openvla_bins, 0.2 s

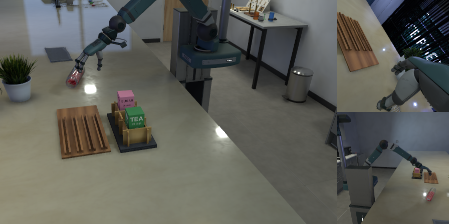R -355 -195 1505, -27 85 46, -72 14 -68, 84, tips 15 -3 124, 24 96 125, 7 96 125. Base. Camera 1712, 5 -88 -48

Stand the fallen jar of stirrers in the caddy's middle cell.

113 123 146 118 154 129 223 128 128 128 128 128 128 128 128 128 128 128 128
